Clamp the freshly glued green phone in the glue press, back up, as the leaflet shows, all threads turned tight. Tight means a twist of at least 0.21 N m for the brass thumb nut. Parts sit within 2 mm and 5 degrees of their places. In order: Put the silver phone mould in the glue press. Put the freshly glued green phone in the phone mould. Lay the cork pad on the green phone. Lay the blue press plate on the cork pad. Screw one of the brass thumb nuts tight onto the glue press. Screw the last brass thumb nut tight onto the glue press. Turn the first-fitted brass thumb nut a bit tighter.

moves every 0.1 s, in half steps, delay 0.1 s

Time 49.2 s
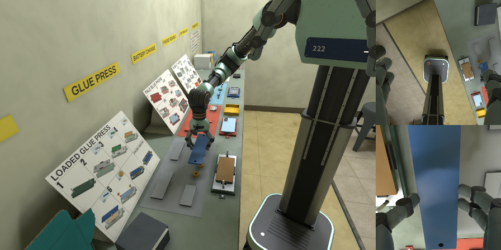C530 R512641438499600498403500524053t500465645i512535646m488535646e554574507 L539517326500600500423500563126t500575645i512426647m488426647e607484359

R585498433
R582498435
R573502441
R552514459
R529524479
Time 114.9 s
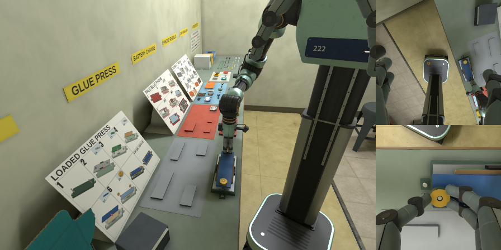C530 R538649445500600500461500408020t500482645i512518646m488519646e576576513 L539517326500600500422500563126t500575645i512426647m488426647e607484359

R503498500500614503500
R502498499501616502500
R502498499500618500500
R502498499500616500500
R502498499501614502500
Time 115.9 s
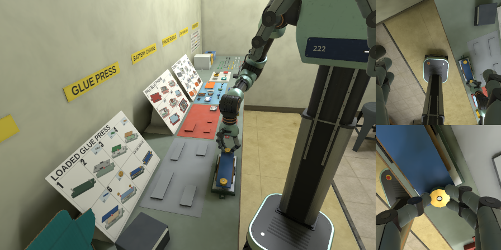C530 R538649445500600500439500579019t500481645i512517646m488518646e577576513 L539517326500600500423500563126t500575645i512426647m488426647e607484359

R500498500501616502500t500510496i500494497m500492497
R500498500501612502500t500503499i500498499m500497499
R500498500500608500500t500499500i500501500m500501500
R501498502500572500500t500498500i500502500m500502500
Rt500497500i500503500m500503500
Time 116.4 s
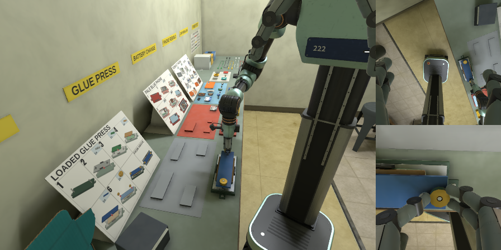C530 R537649445500600500526500597023t500480645i512519646m488521647e576577513 L539517326500600500423500563126t500575645i512426647m488426647e607484359

Rt500496500i500504500m500503500
hold
R503498500500492500500t500497500i500504500m500503500
R503498500500454500500t500498500
R503498500500412500500
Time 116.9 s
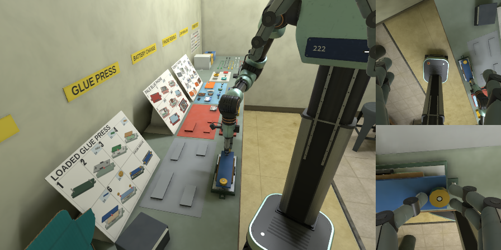C530 R537649445500600500514500599032t500475645i512524646m488525647e577577512 L539517326500600500423500563126t500575645i512426647m488426647e607484359

R504498499500392500500t500499500
R506498501500384500500
R504498502500386500500
R504498502500384500500
R504498502500386500500
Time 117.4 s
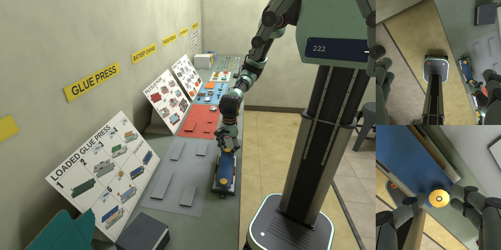C530 R538649445500600500417500556034t500474645i512525646m488525647e577577512 L539517326500600500422500563126t500575645i512426647m488426647e607484359

R504498502500386500500
R501498502500384500500
R501498502500386500500
R501498502499384498500
R502498503499386498500
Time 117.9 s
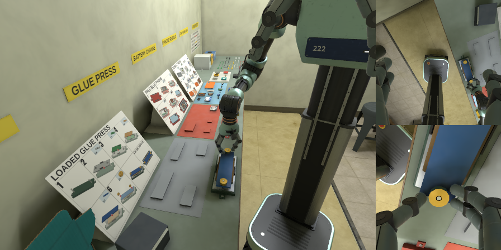C530 R538649445500600500406500465034t500474645i512525646m488525647e577576513 L539517326500600500423500563126t500575645i512426647m488426647e607484359

R501498502500386500500
R503498500500388500500
R503498500500386500500
R501498502500382500500
R500498500500384500500
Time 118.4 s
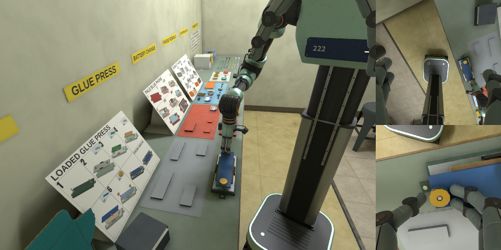C530 R538649446500600500494500400034t500474645i512525646m488525647e576576514 L539517326500600500423500563126t500575645i512426647m488426647e607484359

R500498500500386500500
R500498500500386500500
R500498500500384500500
R502498499500386500500
R502498499500388500500
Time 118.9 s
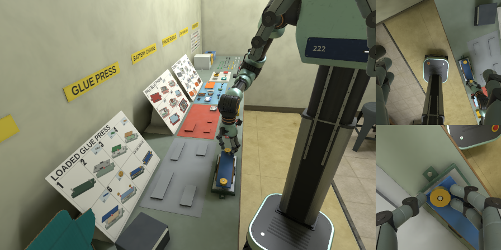C530 R537649445500600500583500444034t500474645i512525646m488525647e576576513 L539517326500600500423500563126t500575645i512426647m488426647e607484359

R502498499500386500500
R502498499500384500500
R503498498500384500500
R503498498500386500500t500504500i500497501m500495500
R504498499500386500500t500511500i500489501m500489500
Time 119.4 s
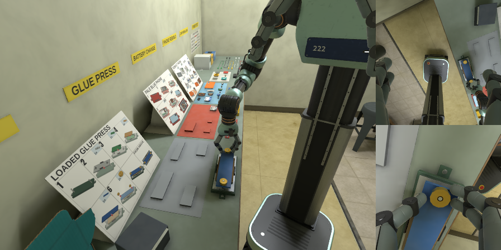C530 R537649445500600500590500544030t500476645i512523647m488523647e576576513 L539517326500600500423500563126t500575645i512426647m488426647e607484359

R504498499500392500500t500504499i500498499m500497499
R503498500500432500500t500502500i500497500m500499500
R501498502500474500500t500504499i500496499m500496499
Rt500510497i500491498m500491498
Rt500515495i500488496m500486496
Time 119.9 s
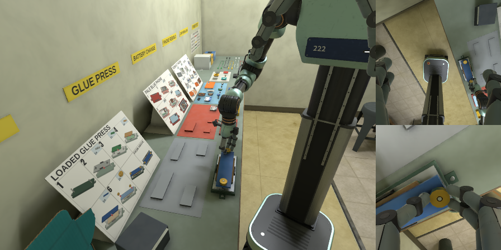C530 R537649445500600500564499576021t500481645i512518647m488520647e576577513 L539517326500600500422500563126t500575645i512426647m488426647e607484359

R503498500498508501500t500511496i500492497m500490497
R503498500500546503500
R501498502501590502500
R501498502500612500500i500493498
R501498502500612500500t500511496i500492498m500490497
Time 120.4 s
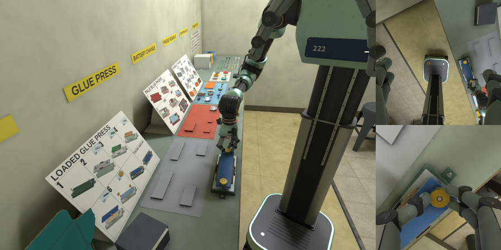C530 R537649445500600500595500533020t500481645i512517646m488519647e576576513 L539517326500600500423500563126t500575645i512426647m488426647e607484359

R501498502500614500500
R501498502500614500500t500513495i500491497m500488496
R501498502500614503500t500511496i500492497m500490497
R503498500500616503500t500512495i500491496m500488496
R503498500500616500500t500514495i500489496m500487496
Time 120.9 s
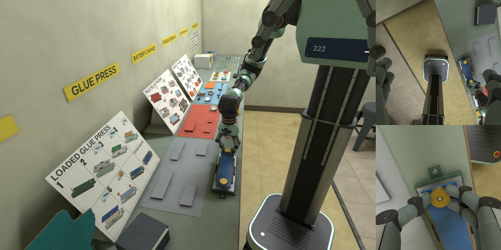C530 R537649445500600500569500428020t500481645i512517646m488519647e577576513 L539517326500600500423500563126t500575645i512426647m488426647e607484359

R503498500500616500500t500515494
R503496500500616500500t500510496i500493498m500490497
R503496500500616500500t500511496i500491498m500489497
R503498500501614502500t500513495i500490497m500488496
R503498500501614502500t500515494i500489496m500487495
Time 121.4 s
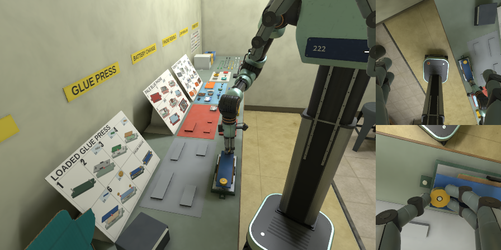C530 R538649445500600500482500402020t500481645i512517647m488519647e577576513 L539517326500600500423500563126t500575645i512426647m488426647e607484359

R503498500500616503500
R503498500498616501500t500512495i500491497m500489496
R503498500500614500500t500514494i500490496m500488496
R502498499500616500500t500515494
R502498499500616500500
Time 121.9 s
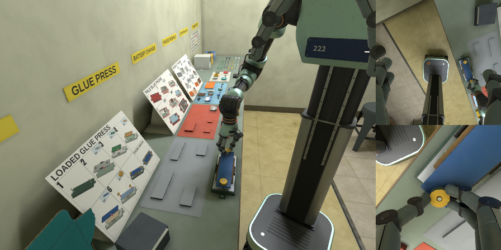C530 R538649445500600500403500476020t500481645i512517646m488519647e577576513 L539517326500600500422500563126t500575645i512426647m488426647e607484359

R502496499500616500500
R502496499501618502500
R502498499501614502500
R500498500500614500500
R500496500498614501500
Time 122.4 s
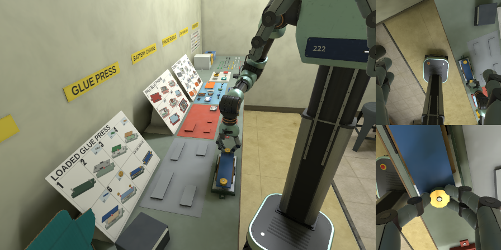C530 R538649445500600500424500565020t500481645i512517646m488519647e577577512 L539517326500600500423500563126t500575645i512426647m488426647e607484359

R500496500501616502500t500513495i500491497m500489496
R500498500501614502500t500511496i500493498m500491497
R500498500500614500500t500504499i500498499m500497499
R501496502498606501500t500499500i500501500m500501500
R501498502500568500500t500498500i500502500m500502500
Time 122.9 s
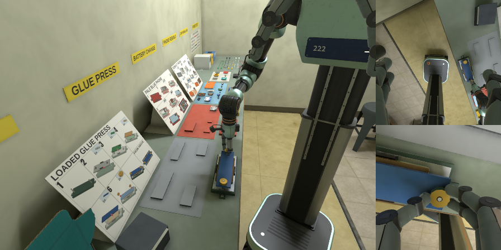C530 R537649445500600500523500597023t500480646i512518646m488521647e577577513 L539517326500600500423500563126t500575645i512426647m488426647e607484359

R503498500500528500500t500497500i500503500m500503500
Rt500496500i500504500m500503500
hold
Ri500503500
R503498500500492500500t500498500i500503500m500502500
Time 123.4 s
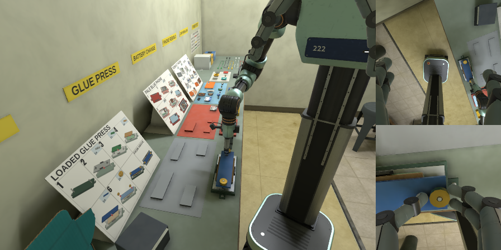C530 R537649445500600500528500596031t500476646i512522646m488524647e577577513 L539517326500600500423500563126t500575645i512426647m488426647e607484359

R503498500500454500500
R503498500500412500500i500502500
R503498500500388500500
R506498501500384500500
R506498501500386500500
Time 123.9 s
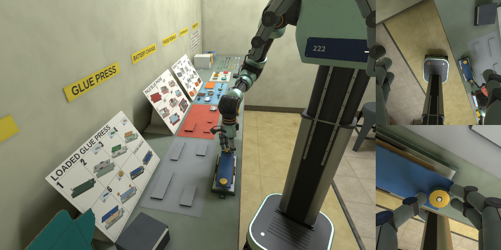C530 R538649445500600500456500590034t500474646i512525647m488525647e577577512 L539517326500600500422500563126t500575645i512426647m488426647e607484359

R504498502500384500500
R502498503500384500500
R502498503500386500500
R504498502500382500500
R503498500500384500500
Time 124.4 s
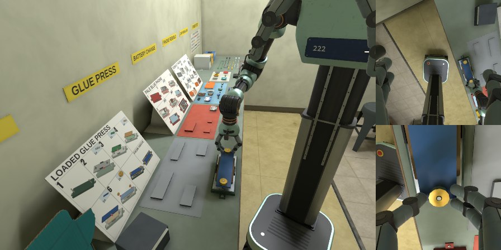C530 R538649445500600500400500507034t500474646i512525647m488525647e577577513 L539517326500600500422500563126t500575645i512426647m488426647e607484359

R501498502500384500500
R501498502500386500500
R501498502500386500500
R501498502500384500500
R501498502500384500500
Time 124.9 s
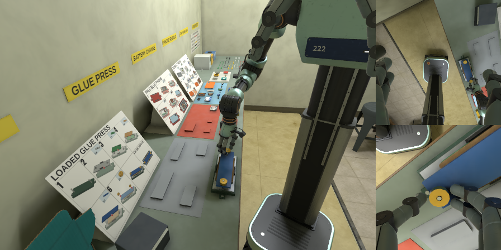C530 R538649445500600500444500417034t500474646i512525647m488525647e577576513 L539517326500600500423500563126t500575645i512426647m488426647e607484359

R501498502500384500500
R500498500500384500500
R500498500502384499500
R502498499502386499500
R502498499500384500500
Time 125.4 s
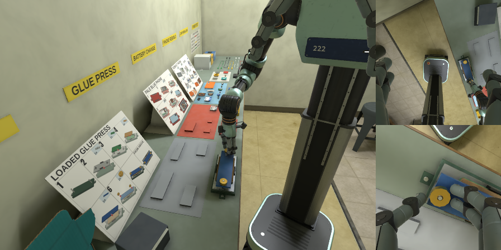C530 R537649445500600500554500416034t500474646i512525647m488525647e576576513 L539517326500600500423500563126t500575645i512426647m488426647e607484359

R502498499500386500500
R502498499500386500500
R502498499500386500500
R502498499500384500500
R502498499500386500500
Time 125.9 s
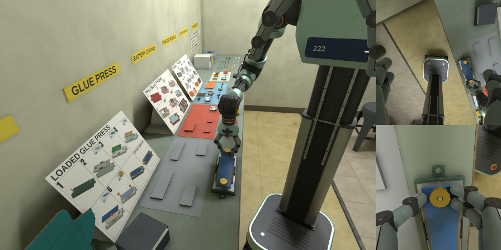C530 R537649445500600500600500493034t500474646i512525647m488525647e576576513 L539517326500600500423500563126t500575645i512426647m488426647e607484359

R503498498500386500500
R504498499500382500500
R504496499500392500500
R503496500500434500500
R503498500500474500500
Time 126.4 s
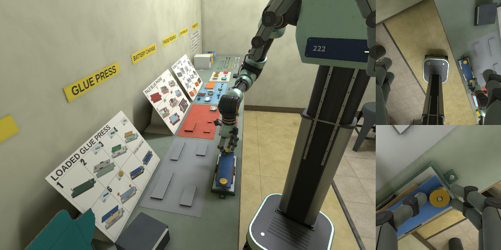C530 R537649445500600500566500575034t500474646i512525647m488525647e577577513 L539517326500600500422500563126t500575645i512426647m488426647e607484359

hold
hold
Rt500505500i500496500m500495500
Rt500508500i500492500m500492500
Rt500508498i500494499m500493498
Rt500503500i500498500m500497500
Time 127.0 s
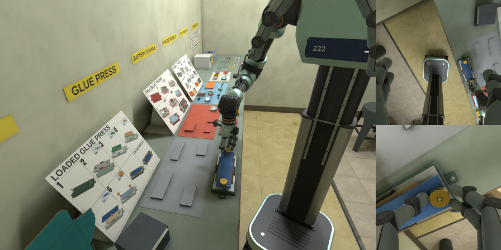C530 R537649445500600500565500576023t500480646i512520646m488520647e577577513 L539517326500600500423500563126t500575645i512426647m488426647e607484359

Rt500504499i500498499m500497499
Rt500515495i500489497m500488497
Rt500525488i500481493m500480492
Rt500529485i500478491m500477490
R503498500500504500500t500526487i500481492m500479491
R503496500500524500500t500523490i500484494m500481493
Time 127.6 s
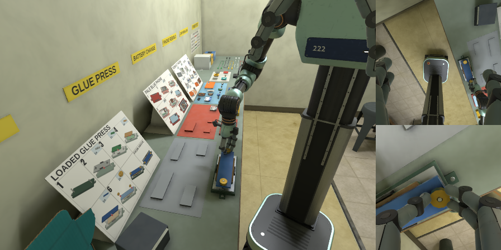C530 R537649445500600500567500574019t500482645i512517646m488519646e577577513 L539517326500600500423500563126t500575645i512426647m488426647e607484359

R503496500500548500500t500519491i500487495m500484494
R503496500500558500500
R503496500500560503500t500520492
R503498500500562503500
R503496500500562500500
